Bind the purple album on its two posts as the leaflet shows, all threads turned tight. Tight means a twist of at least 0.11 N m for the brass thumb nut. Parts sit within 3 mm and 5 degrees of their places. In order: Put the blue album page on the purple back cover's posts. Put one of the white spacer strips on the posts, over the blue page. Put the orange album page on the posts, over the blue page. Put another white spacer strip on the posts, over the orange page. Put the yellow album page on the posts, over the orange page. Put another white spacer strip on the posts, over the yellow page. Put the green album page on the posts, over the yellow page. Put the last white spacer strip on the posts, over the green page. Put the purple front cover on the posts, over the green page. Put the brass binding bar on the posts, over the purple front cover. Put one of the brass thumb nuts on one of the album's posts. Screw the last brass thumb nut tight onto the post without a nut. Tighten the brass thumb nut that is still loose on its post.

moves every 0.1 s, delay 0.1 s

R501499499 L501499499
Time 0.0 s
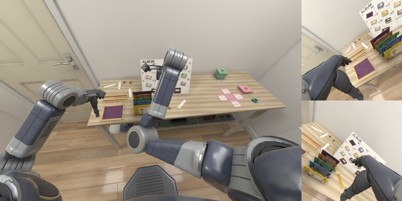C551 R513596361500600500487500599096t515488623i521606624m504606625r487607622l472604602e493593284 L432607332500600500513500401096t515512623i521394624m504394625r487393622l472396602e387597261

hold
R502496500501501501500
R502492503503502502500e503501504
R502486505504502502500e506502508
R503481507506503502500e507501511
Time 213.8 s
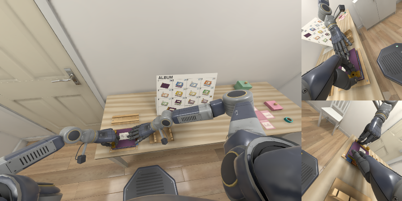C551 R490664310495600500401495487030t556604575i527643597m505653602r482645597l460623585e587579315 L444656298499600500405499469013t519468624i525440626m505441624r491460559l479460554e373574237

Rm500484514 L502499499500522499500t496478492i497513495m501507497l500499498
L502499498500522500500t494478492r499499499e502502521
R504506500 L502499497500522500500
L502499497499523500500t492478492i497514495m500505497r499499499
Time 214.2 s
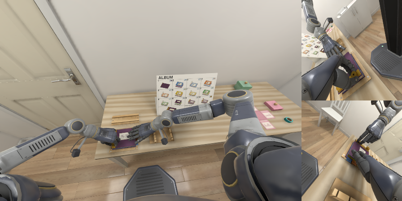C551 R490664310495600500401495487029t556604575i527643597m505653602r482645597l460623585e588579314 L444656298500600500400500501012t521468624i525439626m506443624r490459557l478459552e374576244

Rm499485514 L502499497499523501500
L501499497500522501500e505499525
L501499497500523500500t490478492r500499499
Rm498485514 L501499497500523500500
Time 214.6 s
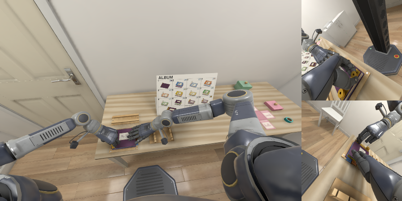C551 R490664310495600500401495487029t556604575i527643597m505653602r482645597l460623585e587579314 L444656298500600500406500534012t520468624i525439626m505443624r490458556l478459551e376577254

L501499497500521500500e507498523
Rm498485514 L501499497499513500500
Lt491478491
hold
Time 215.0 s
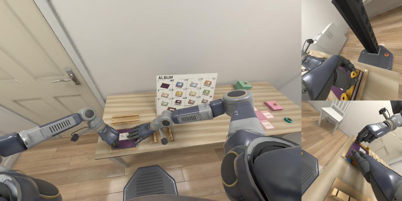C551 R490664310495600500401495487029t556604575i527643597m505653602r482645597l460623585e587579314 L444656298500600500417500555013t519469625i525439626m505443624r490457556l478459551e378576262

Rm498486513
Lt490478491m501505498
hold
L500500499500500500500
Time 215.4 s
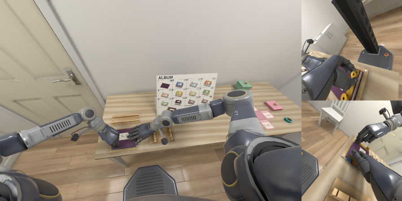C551 R490664310495600500401495487029t556604575i527643597m505653602r482645597l460623585e587579314 L444656298500600500417500555013t518469624i525439626m505443624r490457556l478459551e378577262

hold
Rm498486513
hold
L500500500500500500500
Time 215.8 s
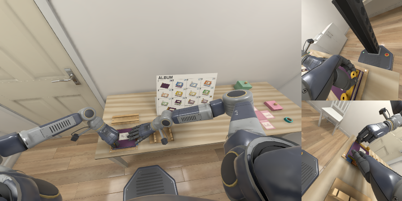C551 R490664310495600500401495487029t556604575i527643597m504653602r482645597l460623585e587579315 L444656298501600500416501555013t517469624i525439626m505442625r490457556l478459551e378577262

hold
hold
hold
Lt494479492i497514495m500505497
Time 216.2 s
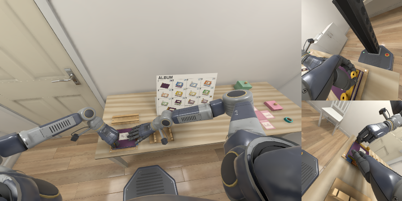C551 R490664310495600500401495487029t556604575i527643597m504653602r482645597l460623585e587579315 L444656298501600500416501554013t516469624i525439626m505442625r490457556l478459551e378577262

Rm499487513 L501499498t496490497i498507498m500502499
L502499497500500501500t500501500i500499500m500500501
L502499498500498501500t500501500i500498500m500498500
Rm499487512 L502499498500493500500t500502500i500497500m500497500
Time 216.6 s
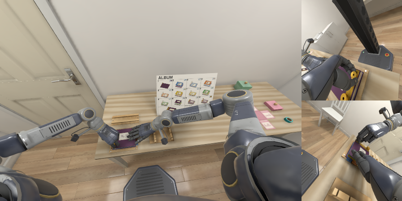C551 R490664310495600500401495487030t556604575i527643597m504654602r482645597l460623585e587579315 L444656298500600500415500553016t517472625i525439626m505442625r490457556l478459551e378577262

L501500499500479500500t499502500i500496500m500496500
L500500499500465500500t499503499i500494499m500493500r500501502l500501502e491500465
Rm499486513 L499499499500460500500t499503499m501494500r500501503l501503503
L499499500500459500500t499502500i499498500r500502507l501502505e493495460
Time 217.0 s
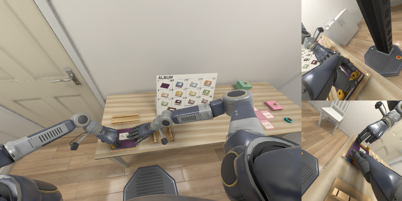C551 R490664310495600500401495487030t556604575i527643597m504654602r482645597l460623585e587579315 L444656298500600500402500517026t516475624i525433625m505435625r490458557l478459552e375577253

L500500500501459500500t499499500m501498500
L500500500500460501500r500500503
R504507500 L500500500500461500500r500500502l500500502e502504468
L501500500500464500500r500500502e508522461
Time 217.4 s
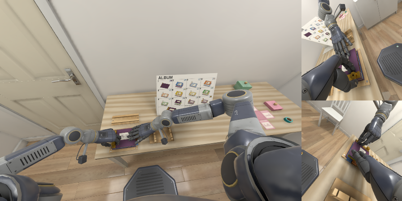C551 R490665310495600500401495487030t556604575i527643597m504653602r482645597l460623585e587579315 L444656298499600499410499457028t515475624i524432626m506432625r490459563l479461557e373574238

L501499500500475500500r500500502l500500502
L499499500501489500500r500500502e504507488
hold
Ll501500501
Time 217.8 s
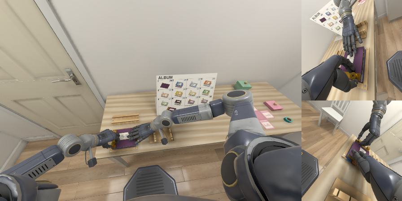C551 R490665310495600500401495487030t556604575i527643597m504654602r482645597l460623585e587579315 L444656298500600500427500432027t515475624i524432626m506432625r490460565l478461559e376581226

hold
hold
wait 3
Rm500486514 Lt500496500i500506500m500504500
hold
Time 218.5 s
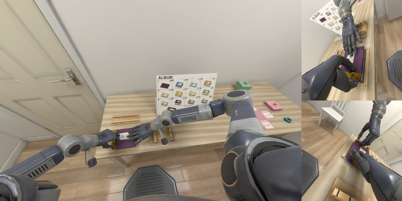C551 R490665310495600500401495487030t556604575i527643597m504654602r482645597l460623585e587579315 L444656298500600500427500432027t515475624i524432626m506432625r490460566l479461560e376581226

L499499499t500496500i500506499m500504500
Lt500501500i500506500m500504500
Li500503500m500504500
Rm500486513 Li499500500m500504500
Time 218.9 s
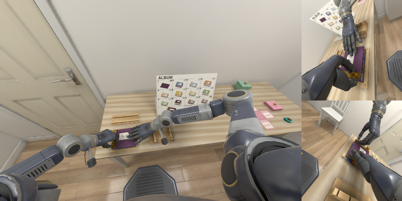C551 R490665310495600500401495487030t556604575i527643597m504654602r482645597l460623585e587579315 L444656298500600500427500432020t515473624i524439626m506438625r490460566l479461560e376580225

Lm500502500
Lt500492499i499506499m500502499l500500499
Lt501485496i499510497m499506497r500500497l500500498
Rm499485514 Ll501500497
L500500499500503500500t501486496i499510497m500506497r500500497
L500500499500511500500t502485496i498510497m500507497r500500497l501499497
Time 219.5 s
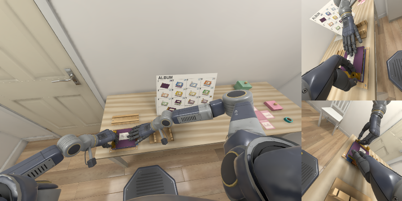C551 R490665310495600500401495487030t556604575i527643597m504654602r482645597l460623585e587579315 L444656298500600500426500432016t515471624i524440626m506440625r490460563l479461557e376580225

L500500499499519500500i498511496e492481526
L500500499499522500500t502483495i497512496m500508497r500500497l500500498
Rm500485514 L500500499500522500500t501481494i498514495r500500497l500500498
L501500499500522500500t499480493m500508497l500500498
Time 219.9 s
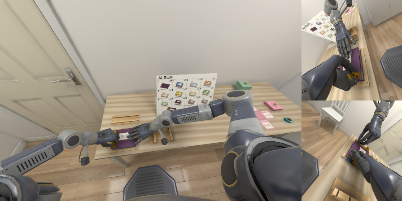C551 R490665310495600500401495487030t556604575i527643597m504654602r482645597l460623585e587579314 L444656298500600500411500455015t518470624i524439626m506441624r490460560l479461554e373574234

L501500498500522500500i497515494r500499497l500499498
L501500497500522500500t496481493
L501500497499523500500m500506497l500499499
Rm499485514 L501500497499523500500e502502523
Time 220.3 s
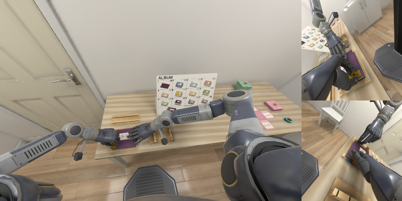C551 R490665310495600500401495487030t556604575i527643597m505654602r482645597l460623585e587579314 L444656298500600501401500486013t521469624i524439626m505443624r490459557l479460552e374576240

L502500496499523500500t492482493i497517494m501504497r499499499l500499499
L502499496499523500500
L501499495499523500500t489482494m501502499r500498499
L501499495499523500500e505500524
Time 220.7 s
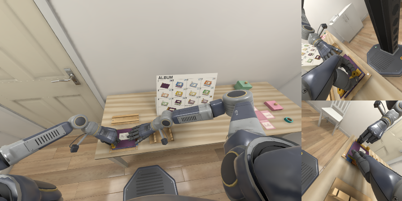C551 R490665309495600500401495487030t556604575i527643597m505654602r482645597l460623585e587579314 L444656298500600501402500519012t518469623i523438626m506445623r490458556l478458551e375577249

L501499494499523500500e505497525
L500500494499523501500t503482495i498520493m500502500e506497525
L498500496499520501500t508484495i498519493m500503499e506499521
L497501496499512500500e504499512
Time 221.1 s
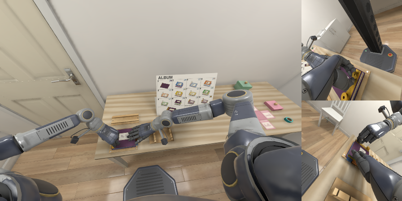C551 R490665310495600500401495487030t556604575i527643597m504654602r482645597l460623585e587579314 L444655298500600500414500550008t507466622i524440626m506446623r490457556l478458551e377576260

Lt510483495m500502499e502500505
hold
Rm499484515 Lt511482494
hold
Lt512481494i495519492
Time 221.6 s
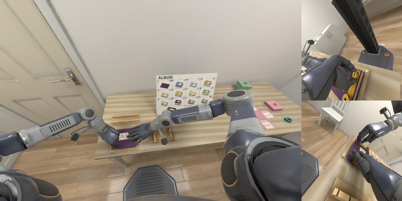C551 R490665310495600500401495487030t556604575i527643597m504654601r482645597l460623585e587579314 L444655298501600500417500556008t508466623i525441626m506446623r490457556l478458551e377576263

L500500499500500500500
hold
Lt512484495m500504498
Lt506483494i497513496m500505498
hold
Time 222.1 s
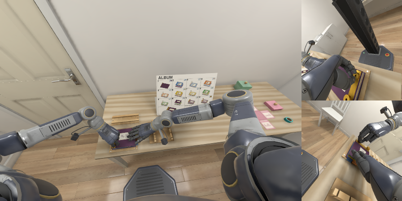C551 R490665310495600500401495487030t556604575i527643597m504654602r482645597l460623585e587579315 L445654298501600501417501556001t511464623i524446624m506449622r490457556l478458551e378576263

Lt506482493
L496505498500499501500t505487495i498506497m500498500r500501502l500500501
L495506497500498502500t504499500i499496500m500488503r500503503l501503503
L496506497500496502500t504510501i500487500m500485503r500502508l501502505
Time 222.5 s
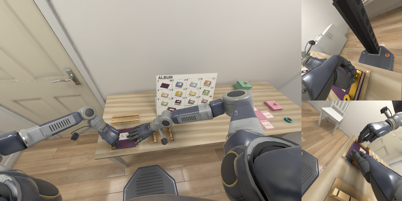C551 R490665310495600500401495487030t556604575i527643597m504654602r482645597l460623585e587579315 L445654298501600500417501555000t511463623i525447625m506451621r490457556l478458551e377576263

L496505497500494501500t505513502i500487501m500484503r500501505l501502507
Rm500483515 L497497498500490501500t506515503i501483502m500489502r500500503
L497488499500484501500t507516503i499492500r500500502l500500503
L499487503500481500500t503509501i499497500e494493483
